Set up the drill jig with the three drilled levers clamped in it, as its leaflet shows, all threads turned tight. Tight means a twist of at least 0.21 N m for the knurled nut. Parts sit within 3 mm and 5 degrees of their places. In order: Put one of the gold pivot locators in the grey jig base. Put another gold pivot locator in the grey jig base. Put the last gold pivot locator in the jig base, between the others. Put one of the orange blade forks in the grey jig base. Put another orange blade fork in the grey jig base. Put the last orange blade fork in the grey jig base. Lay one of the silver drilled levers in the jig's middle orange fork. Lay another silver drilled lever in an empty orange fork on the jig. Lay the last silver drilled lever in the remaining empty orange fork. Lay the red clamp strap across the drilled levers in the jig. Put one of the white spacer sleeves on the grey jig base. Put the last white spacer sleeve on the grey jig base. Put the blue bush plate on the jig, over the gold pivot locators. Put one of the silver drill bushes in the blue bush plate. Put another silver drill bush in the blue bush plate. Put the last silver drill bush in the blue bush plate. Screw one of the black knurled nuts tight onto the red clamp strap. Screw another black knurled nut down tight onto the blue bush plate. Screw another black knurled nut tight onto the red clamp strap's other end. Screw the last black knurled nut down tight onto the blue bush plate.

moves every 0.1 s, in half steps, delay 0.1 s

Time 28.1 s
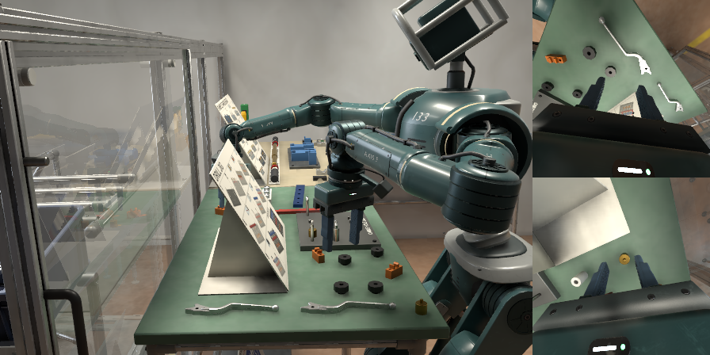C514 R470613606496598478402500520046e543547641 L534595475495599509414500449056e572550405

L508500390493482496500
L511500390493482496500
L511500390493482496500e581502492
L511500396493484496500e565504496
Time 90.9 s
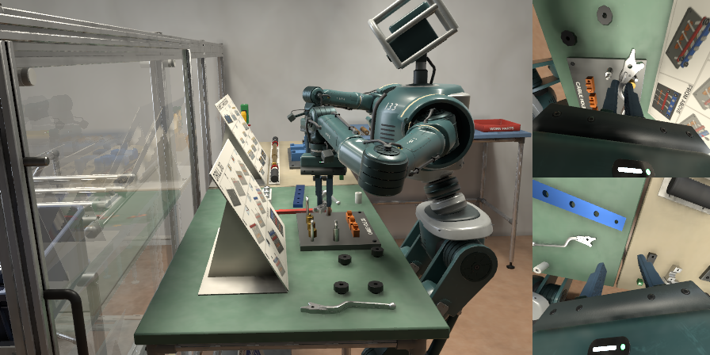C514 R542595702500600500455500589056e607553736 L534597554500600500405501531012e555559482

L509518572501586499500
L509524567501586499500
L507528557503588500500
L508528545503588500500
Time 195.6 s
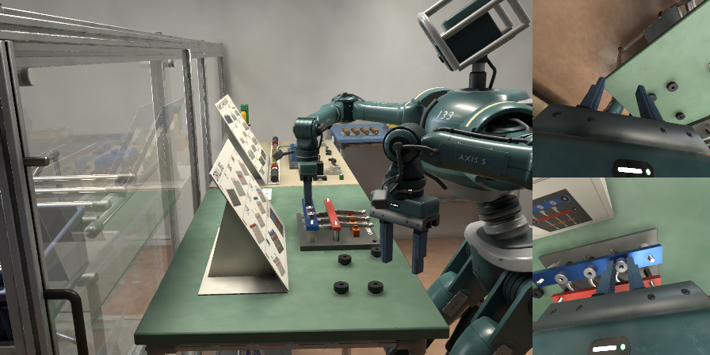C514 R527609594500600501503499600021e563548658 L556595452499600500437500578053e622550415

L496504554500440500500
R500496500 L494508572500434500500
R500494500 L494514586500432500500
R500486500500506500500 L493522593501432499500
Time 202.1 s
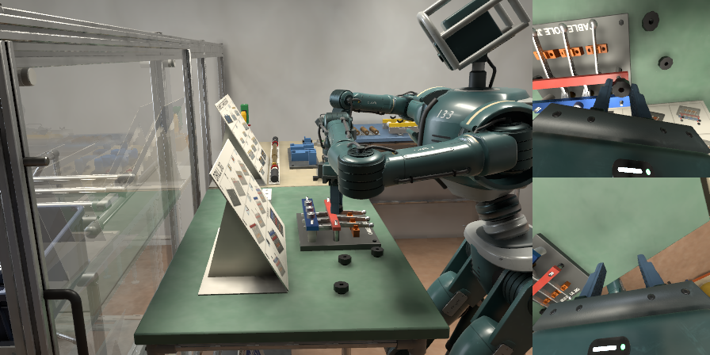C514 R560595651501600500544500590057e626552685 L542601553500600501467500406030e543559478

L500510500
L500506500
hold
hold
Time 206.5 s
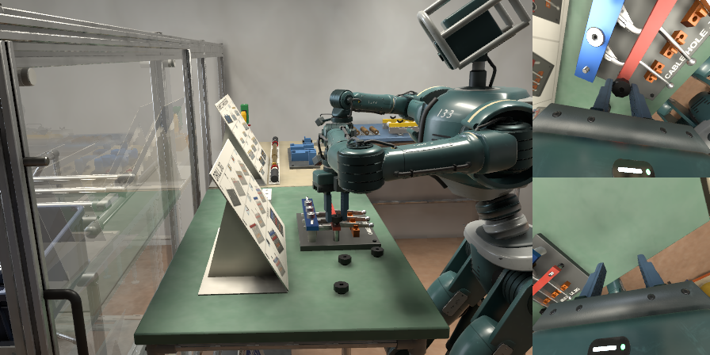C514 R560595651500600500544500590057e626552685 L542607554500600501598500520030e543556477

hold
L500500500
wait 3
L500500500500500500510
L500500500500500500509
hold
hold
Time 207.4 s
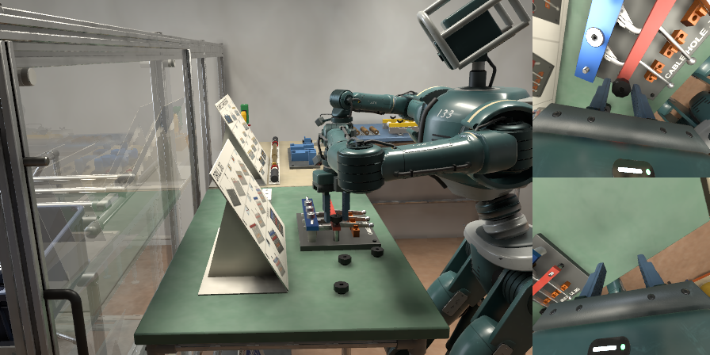C514 R560595651501600500544500590057e626552685 L542607554500600501598500520039e543556477

L500500500500490500500
L500502500500462500500
L501504499500430500500
L501502499500402500500
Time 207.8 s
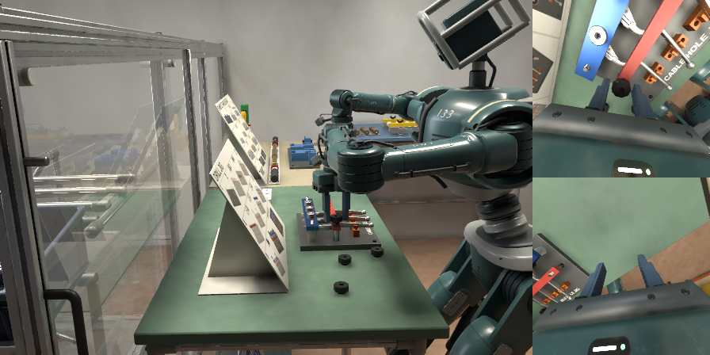C514 R560595651500600500544500590057e626552685 L542608554500600501595500531039e543556477

L500500500500386500500
L500500500500380500500
L500502500500378500500e500500497
L500500500500378500500
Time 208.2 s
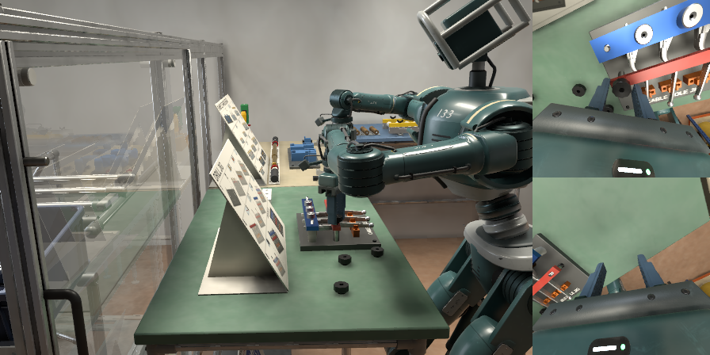C514 R560595651500600500544500590057e626552685 L542608553500600501546499589039e543558477

L500500500500378500500
L501500501500380500500
L500500500500380500500
L500500500500378500500
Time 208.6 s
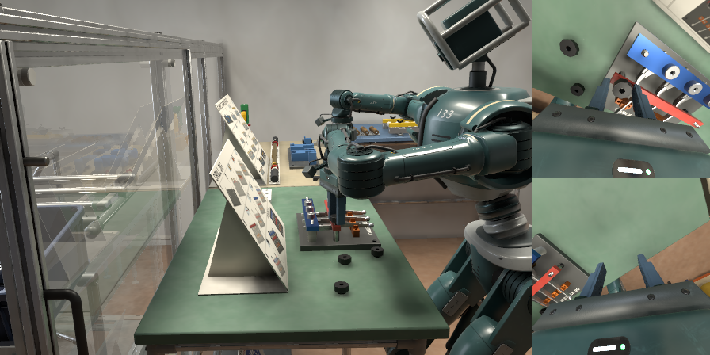C514 R560595651501600500544500590057e626552685 L542608553500600501461499592039e543559477

L500500500500378500500e500502500
L500500500501378499500
L500500500501378499500
L501502499499380499500
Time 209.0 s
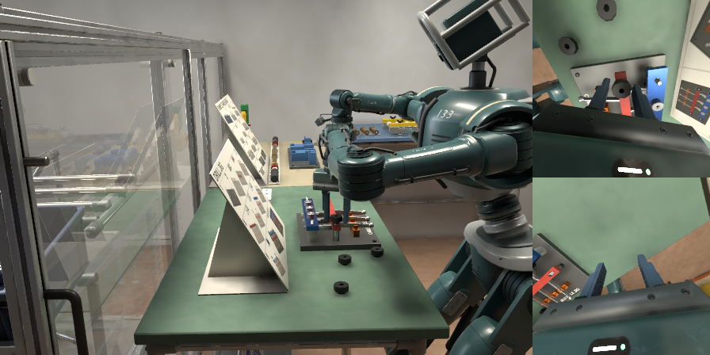C514 R560595651501600500544500590057e626552685 L542608553500600501404499529039e544560477

L501500501499380499500
L500500500500378500500
L500500500500378500500e501506499
L500500500500378500500
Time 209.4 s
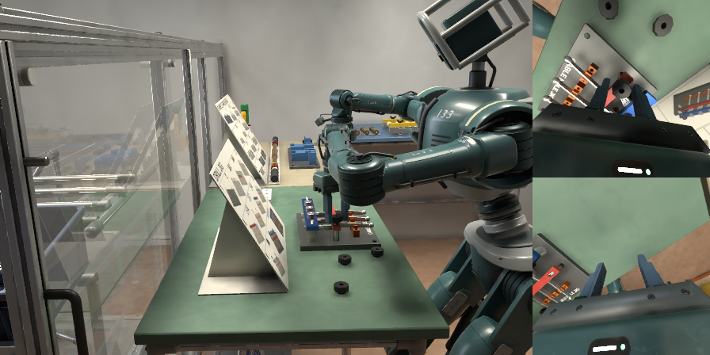C514 R560595651500600500544500590057e626552685 L543608553500600501417500445039e544562478

L500500500500378500500
L500500500500380500500
L500500500500380500500e500504500
L500500500500378500500
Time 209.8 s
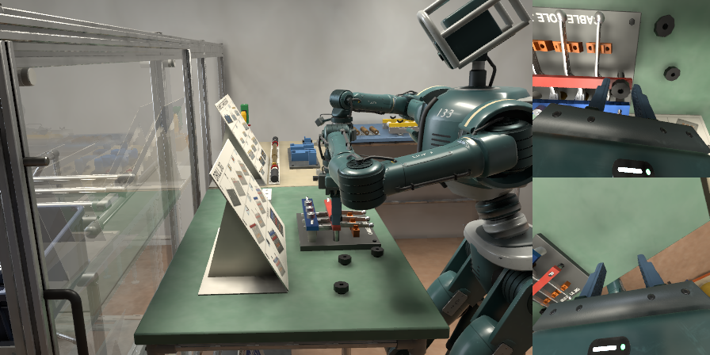C514 R560595651500600500544500590057e626551685 L543608553500600501489501401039e544564478

L500500500500378500500
L500500500500378500500
L500500500500388500500
L500500500500408500500
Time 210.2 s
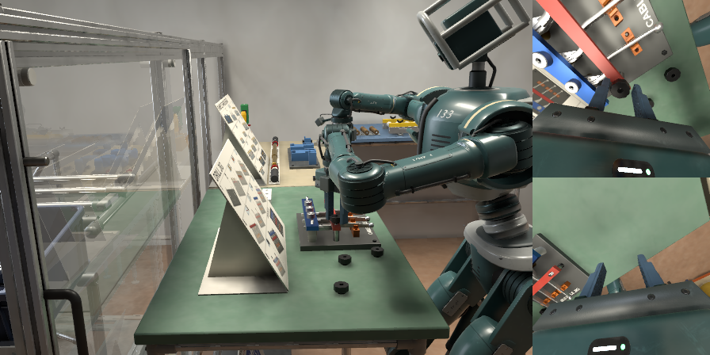C514 R560595651501600500544500590057e626552685 L543608553500600501570500428039e544566478

L500500500500434500500
L500500500500466500500
hold
hold
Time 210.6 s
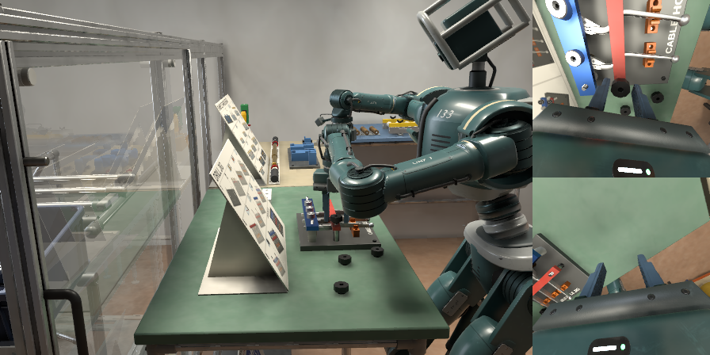C514 R560595651500600500544500590057e626552685 L543608553500600501595500470039e545568479

L500500500500502500461
hold
hold
L503500500
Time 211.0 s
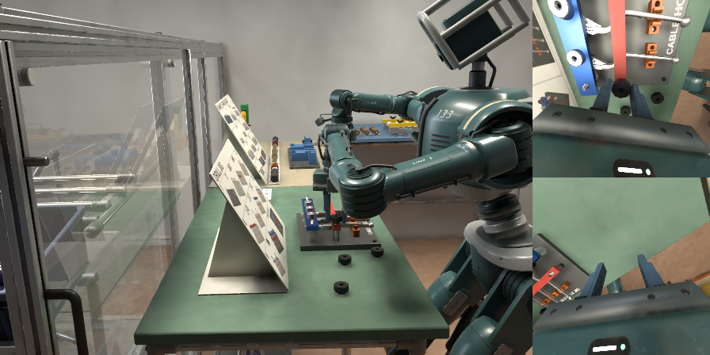C514 R560595651501600500544500590057e626552685 L542608554500600501595500470031e545568479

L503500500500502500500
L503500500500524500500
L503500500500556500500
L503500500500588500500e497484497
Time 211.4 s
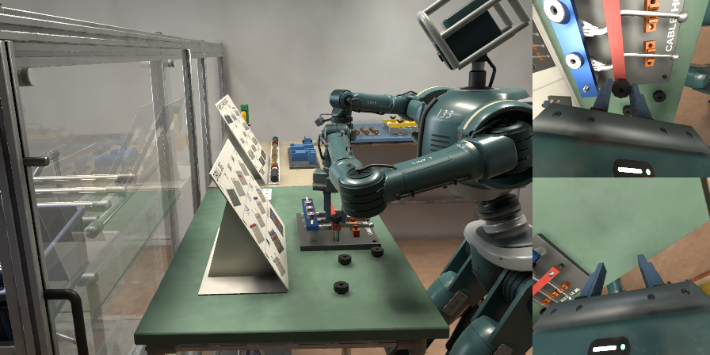C514 R560595651501600500544500590057e626552685 L542608554500600501592500460030e545568479

L503500500500610500500
L503500500500620500500
L504500499500622500500
L504500499500622500500
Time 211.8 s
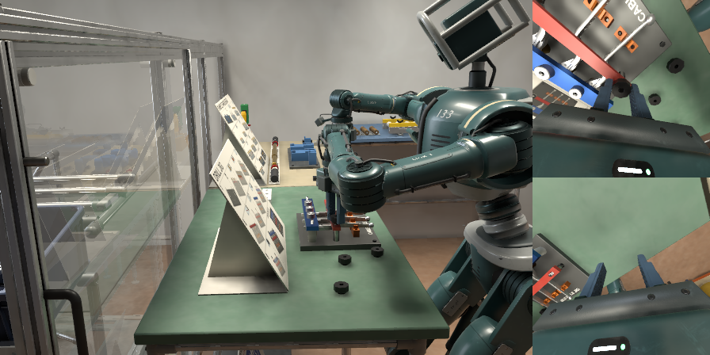C514 R560595651501600500544500590057e626552685 L542608554500600501537501407030e544565478

L504500499500624500500
L504500499500624500500e499486499
L504500499499624499500
L504500499499624499500
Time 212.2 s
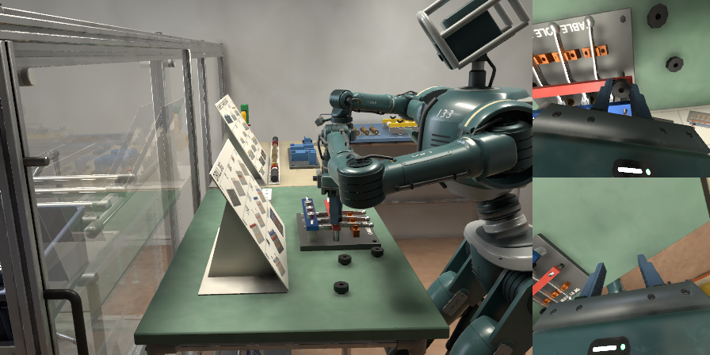C514 R560595651501600500544500590057e626551685 L542608554500600501453501412030e544563478

L504500499500624500500
L504500499499622499500
L503500497499622499500
L503500497500624500500e499486499
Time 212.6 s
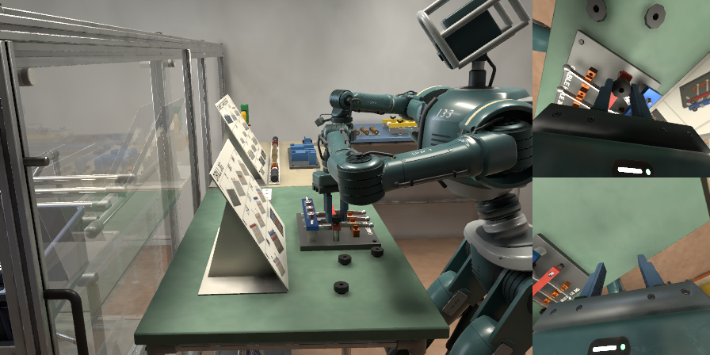C514 R560595651501600500544500590057e626551685 L542608554500600500402500480030e544562478

L503500497500624500500
L503500497500624500500
L503500497500622500500
L503500497500622500500
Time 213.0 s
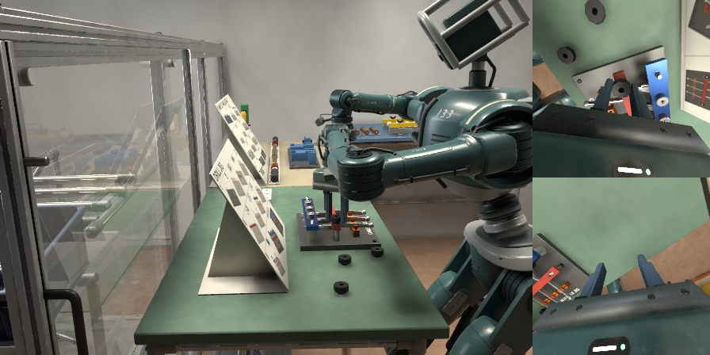C514 R560595651501600500544500590057e626552685 L542608554500600501422500563030e544560478

L501500499500624500500
L501500499500624500500e499486499
L501500499500624500500
L501500499500622500500
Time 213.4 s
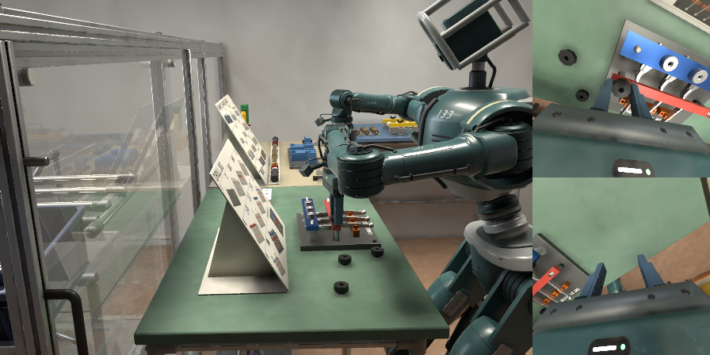C514 R560595651501600500544500590057e626552685 L542608554500600500499500600030e543558478

L501500499500622500500
L501500499500622500500
L501500499500620500500
L503500500500602500500e500494500
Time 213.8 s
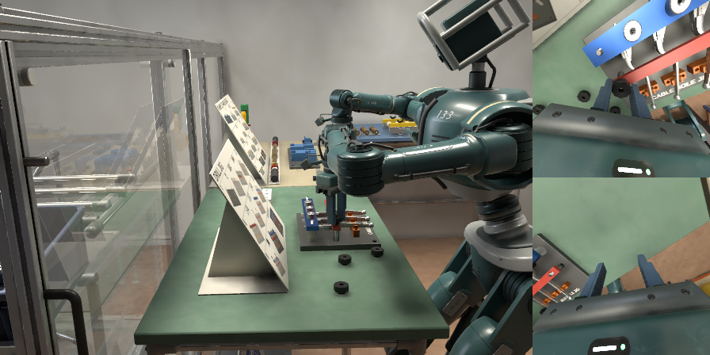C514 R560595651501600500544500590057e626552685 L542608554500600500577500564030e543557478

L503500500500580500500
L503500500500550500500
hold
hold
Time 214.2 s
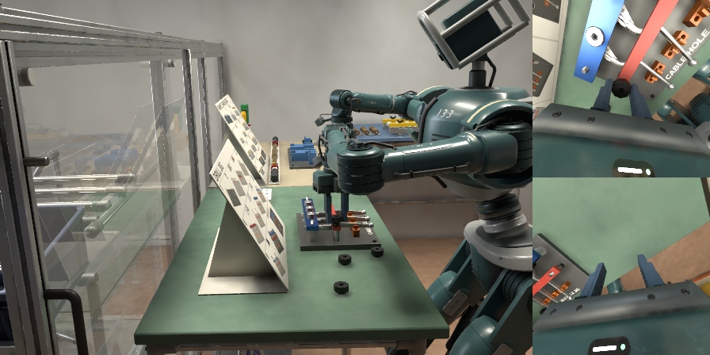C514 R560595651501600500544500590057e626551685 L542608553500600500598500520030e543556477

hold
L500500500
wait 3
L500500500500500500510
L500500500500500500509
hold
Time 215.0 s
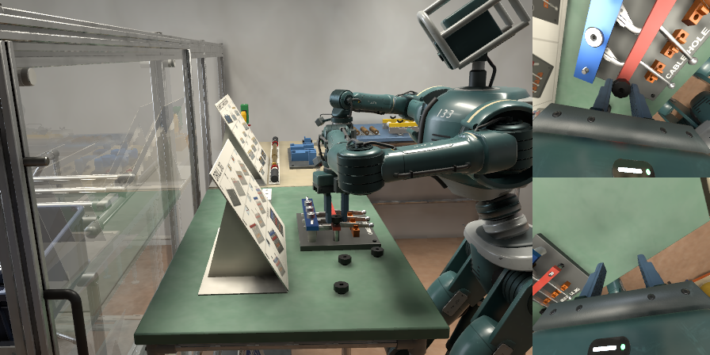C514 R560595651501600500544500590057e626551685 L542608553500600500598500520035e543556477

hold
L500500500500492500500
L503500500500466500500
L503500500500436500500
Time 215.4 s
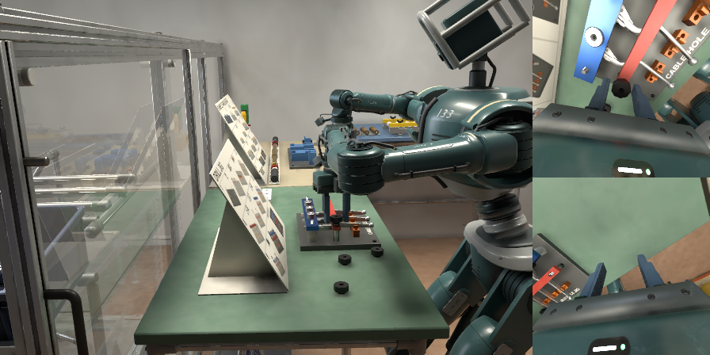C514 R560595651500600500544500590057e626551685 L542608553500600500598500522039e543556477

L500500500500408500500
L500500500500388500500
L500500500500380500500
L500500500501380501500e500500500
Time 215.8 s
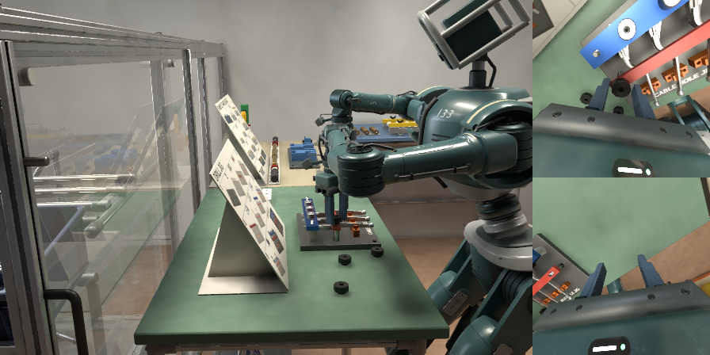C514 R560595651501600500544500590057e626551685 L543608553500600500567500574039e543558477

L500500500501380501500
L500500500500378500500
L500500500500378500500
L500500500500378500500
